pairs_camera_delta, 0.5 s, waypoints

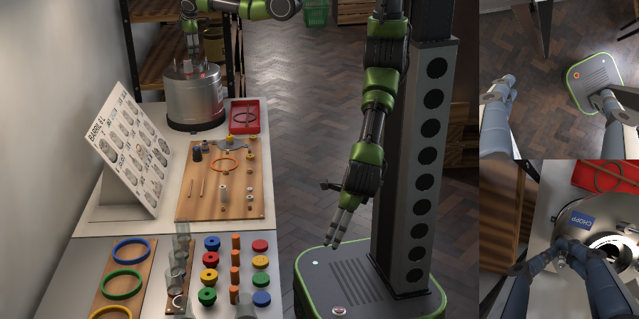R -182 -404 2125, 5 87 50, 37 45 -82, 0, tips 0 -7 145, 12 4 146, -12 4 146. L 259 169 1471, -20 74 65, 35 -56 75, 126, tips 0 75 145, 12 -74 147, -12 -74 147. Base. Camera 868, -6 -88 -47

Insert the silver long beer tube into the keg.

R: position x=+0 y=+0 z=+0 grip=+15 thumb thumb_x=+0 thumb_y=-12 thumb_z=+0 index index_x=+0 index_y=+14 index_z=+0 middle middle_x=+0 middle_y=+13 middle_z=+0 | L: position x=+0 y=+0 z=+0 rotation rx=+0.1 ry=+0.0 rz=+0.0 | base forward=+0 left=+0 turn_left=+0.0
